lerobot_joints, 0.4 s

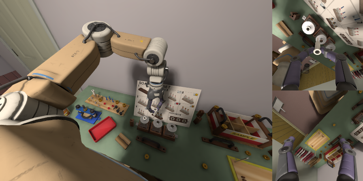R joints 157 46 -123 129 -79 44 104, 282 -315 356, 0 0 -100, 50 87 0, 126, tips 0 -74 146, 0 74 147. L joints 110 23 -107 98 -70 22 -37, 389 148 210, -8 -17 -98, 91 -41 0, 11, tips 0 14 146, 0 -14 146. Torso joints 465. Base. Head 38 42. Camera 90 50 622, 59 45 -67, 61 -79 0
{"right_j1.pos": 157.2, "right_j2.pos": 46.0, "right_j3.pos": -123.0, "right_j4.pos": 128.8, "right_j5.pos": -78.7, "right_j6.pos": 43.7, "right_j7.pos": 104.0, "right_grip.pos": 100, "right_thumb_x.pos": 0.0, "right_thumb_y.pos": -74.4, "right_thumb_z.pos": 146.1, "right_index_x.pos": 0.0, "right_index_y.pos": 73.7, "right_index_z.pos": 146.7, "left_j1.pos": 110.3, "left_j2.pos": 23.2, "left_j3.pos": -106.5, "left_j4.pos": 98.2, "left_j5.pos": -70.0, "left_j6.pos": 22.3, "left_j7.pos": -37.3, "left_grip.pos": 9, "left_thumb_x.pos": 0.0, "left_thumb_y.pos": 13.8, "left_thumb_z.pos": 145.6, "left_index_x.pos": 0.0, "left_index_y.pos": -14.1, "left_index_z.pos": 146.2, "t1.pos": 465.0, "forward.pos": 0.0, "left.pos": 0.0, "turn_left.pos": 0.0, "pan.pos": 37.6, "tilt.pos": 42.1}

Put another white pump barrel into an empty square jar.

{"right_j1.pos": 157.2, "right_j2.pos": 46.1, "right_j3.pos": -123.0, "right_j4.pos": 128.8, "right_j5.pos": -78.7, "right_j6.pos": 43.8, "right_j7.pos": 104.0, "right_grip.pos": 100, "right_thumb_x.pos": 0.0, "right_thumb_y.pos": -74.4, "right_thumb_z.pos": 146.1, "right_index_x.pos": 0.0, "right_index_y.pos": 73.6, "right_index_z.pos": 146.8, "left_j1.pos": 108.7, "left_j2.pos": 16.7, "left_j3.pos": -105.8, "left_j4.pos": 93.8, "left_j5.pos": -69.0, "left_j6.pos": 22.0, "left_j7.pos": -37.2, "left_grip.pos": 0, "left_thumb_x.pos": 0.0, "left_thumb_y.pos": 5.6, "left_thumb_z.pos": 142.4, "left_index_x.pos": 0.0, "left_index_y.pos": -1.3, "left_index_z.pos": 141.0, "t1.pos": 465.0, "forward.pos": 0.0, "left.pos": 0.0, "turn_left.pos": 0.0, "pan.pos": 37.6, "tilt.pos": 42.1}
